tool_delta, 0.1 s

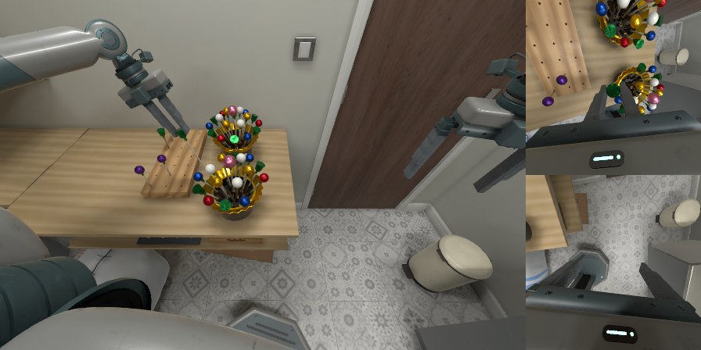R 395 317 274, 0 100 0, 96 0 -28, 128. L -264 365 516, 36 93 -1, 93 -36 2, 30. Base. Camera 644, 0 75 67, 100 0 0

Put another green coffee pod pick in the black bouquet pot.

R500500500500500500500 L477518549492495498499 B500500500
